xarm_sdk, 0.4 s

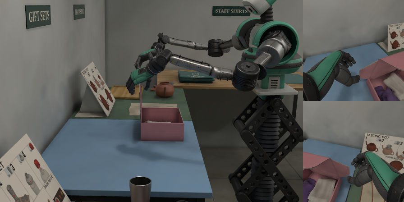R 606 -239 285, -1 57 -82, 100 -1 -2, 40, tips 15 20 125, 21 74 126, 4 74 125, -13 75 122, -27 77 109. L 615 242 280, 0 -57 -82, -100 0 0, 40, tips 15 -19 124, 21 -75 125, 4 -74 125, -12 -75 122, -28 -77 109. Base. Camera 543 1999 644, 1 -97 -23, -100 -1 2
right.set_servo_cartesian([606.4, -238.8, 285.5, -178.9, -35.0, 88.9])
right.set_gripper_position(351)
right.move_thumb(14.9, 19.8, 124.6)
right.move_index(20.9, 74.4, 125.5)
right.move_middle(3.9, 74.4, 125.3)
right.move_ring(-12.5, 74.8, 121.6)
right.move_little(-27.4, 76.9, 109.3)
left.set_servo_cartesian([614.6, 241.8, 279.8, 179.7, -34.6, -89.8])
left.set_gripper_position(356)
left.move_thumb(15.3, -19.2, 124.0)
left.move_index(21.0, -74.6, 124.9)
left.move_middle(3.8, -74.2, 125.1)
left.move_ring(-12.5, -74.8, 121.8)
left.move_little(-27.8, -76.9, 109.4)
base.move(0.0, 0.0, 0.0)

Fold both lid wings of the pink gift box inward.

right.set_servo_cartesian([625.8, -217.0, 261.1, -179.0, -35.0, 90.9])
right.set_gripper_position(277)
right.move_thumb(15.0, 24.0, 124.6)
right.move_index(20.9, 70.3, 125.5)
right.move_middle(3.9, 72.2, 125.3)
right.move_ring(-12.5, 72.0, 121.6)
right.move_little(-27.5, 75.0, 109.3)
left.set_servo_cartesian([616.1, 229.7, 255.0, 179.7, -34.5, -87.8])
left.set_gripper_position(275)
left.move_thumb(15.3, -23.2, 124.0)
left.move_index(21.0, -70.6, 124.9)
left.move_middle(3.8, -69.2, 125.1)
left.move_ring(-12.5, -68.5, 121.8)
left.move_little(-27.8, -72.9, 109.4)
base.move(0.0, 0.1, 0.0)
